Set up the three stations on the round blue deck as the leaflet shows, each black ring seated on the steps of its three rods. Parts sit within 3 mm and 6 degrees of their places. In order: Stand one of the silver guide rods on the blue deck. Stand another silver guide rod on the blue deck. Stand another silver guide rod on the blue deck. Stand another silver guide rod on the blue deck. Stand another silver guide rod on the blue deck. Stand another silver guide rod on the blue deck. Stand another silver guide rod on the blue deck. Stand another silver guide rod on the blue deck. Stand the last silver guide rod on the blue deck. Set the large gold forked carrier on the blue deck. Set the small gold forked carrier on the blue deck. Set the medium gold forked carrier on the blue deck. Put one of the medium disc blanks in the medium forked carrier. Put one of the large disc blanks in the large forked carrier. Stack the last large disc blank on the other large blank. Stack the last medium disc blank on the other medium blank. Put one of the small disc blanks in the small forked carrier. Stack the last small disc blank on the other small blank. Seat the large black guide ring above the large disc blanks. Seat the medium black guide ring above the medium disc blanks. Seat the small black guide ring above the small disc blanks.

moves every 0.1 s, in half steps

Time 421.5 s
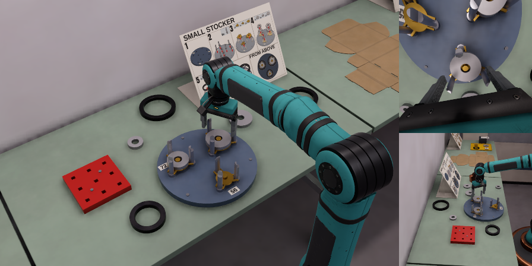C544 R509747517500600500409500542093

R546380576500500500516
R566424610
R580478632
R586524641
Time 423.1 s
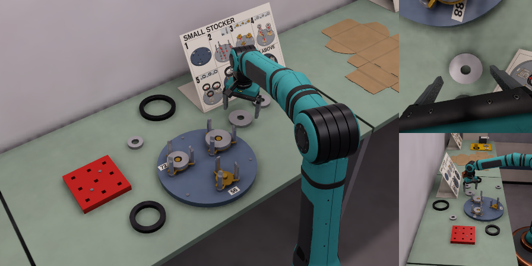C544 R530763554500600500409500542109

hold
hold
R500516500
R500534500
R499544499
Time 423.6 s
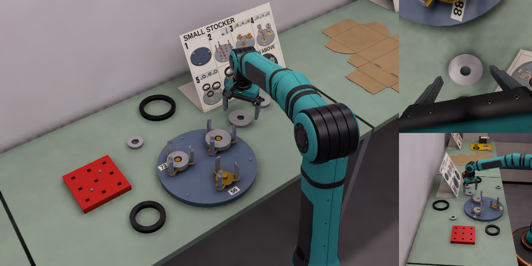C544 R530766554500600500409500542109

R499540499
R500528497
R501518499
hold
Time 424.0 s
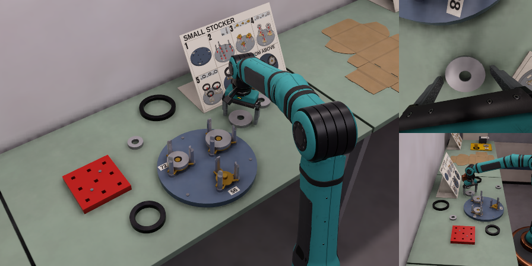C544 R530771554500600500409500542109

R501502499500500500460
R500500497500500500460
R500498497500500500460
R499498499500500500490
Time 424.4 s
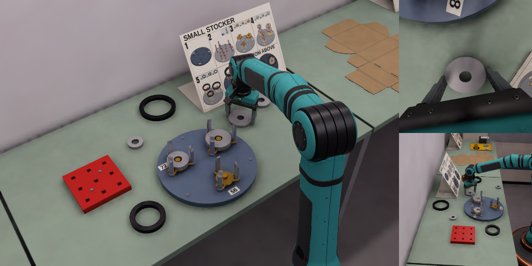C544 R530772554500600500409500542087

R500498500501500499490
R500498500501500499490
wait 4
R501478499
R500452497
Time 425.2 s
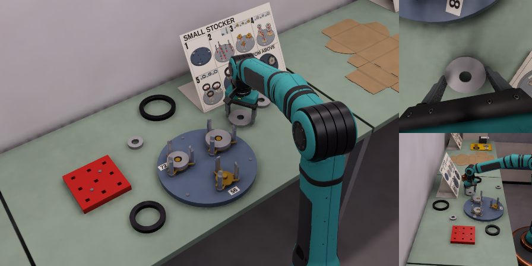C544 R530771554500600500409500542087

R499412493
R494378489
R489356477
R479346462
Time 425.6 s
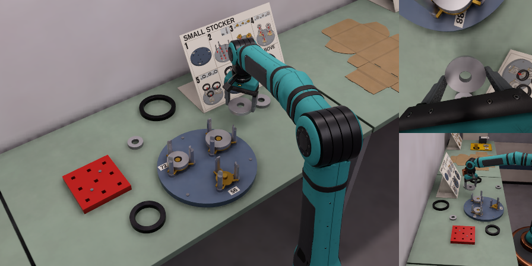C544 R529753552501600500409500542087

R464354437
R451368413
R438400389
R428430373
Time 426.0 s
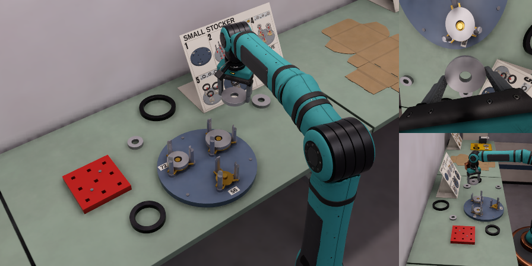C544 R521733539501600501409500542087

R424468366
R426500370
R441534397
R461556431
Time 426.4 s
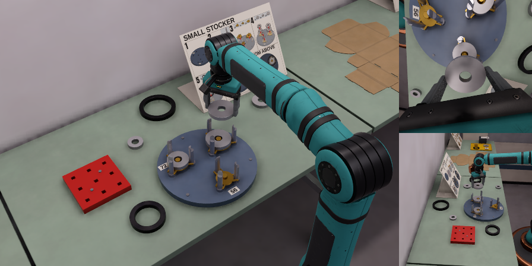C544 R510733520501600501409501542087

R481558462
R493548482
R499530493
R500518497
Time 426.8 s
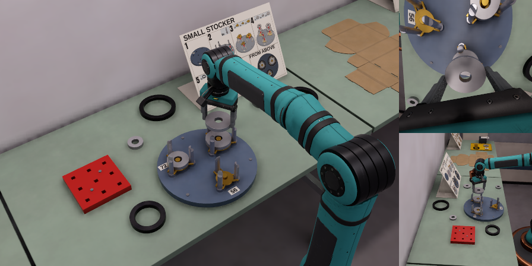C544 R509741517501600500409501542087

R500508497
hold
hold
hold
R501508499
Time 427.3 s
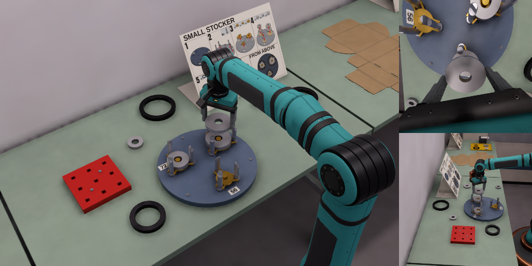C544 R509742517501600500409500542087

R501520499
R501532499
R501540499
R501552499
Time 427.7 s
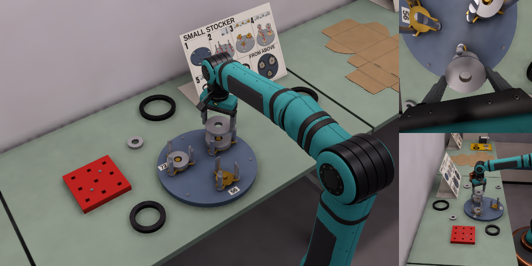C544 R509747517501600500409501542087

R503560497
R501556499
R503542497
R501526499
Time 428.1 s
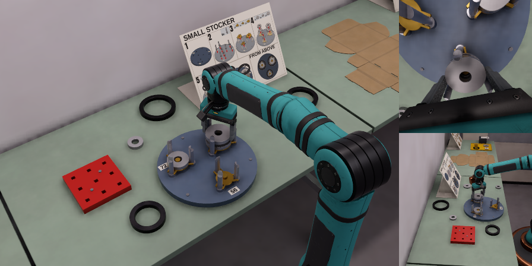C544 R509756517501600500409501542087

R501514499
hold
R501500499
hold
R501498499500500500500
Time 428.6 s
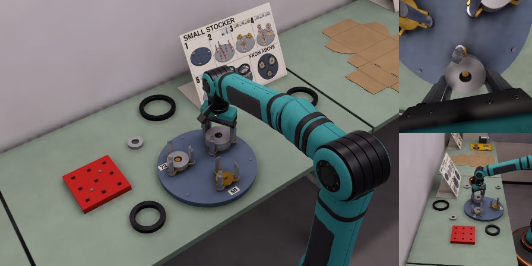C544 R509758517500600500409500542087

hold
hold
R501500499500500500514
R501500499500500500506
R501496499
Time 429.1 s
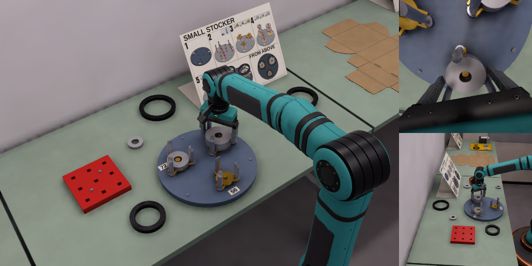C544 R509758517500600500409500542101

R501474499
R501444499
R506400503
R514370514
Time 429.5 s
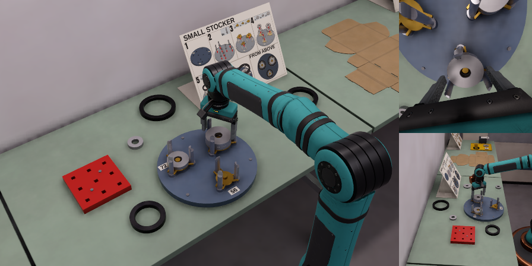C544 R509751517500600500409500542093

R540376551
R570404589500500500517
R596448622
R610480639
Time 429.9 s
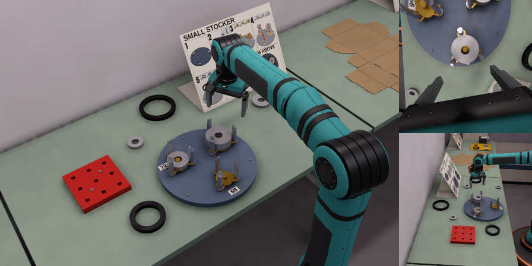C544 R517735528500600500409500542110

R614508646
R616526645
R611552641
R604574631
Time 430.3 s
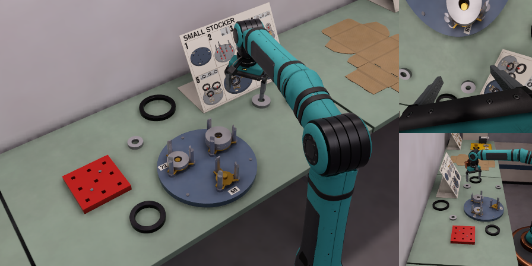C544 R532736548499600499409500542110

R584594605
R561602575
R539590544
R520570522
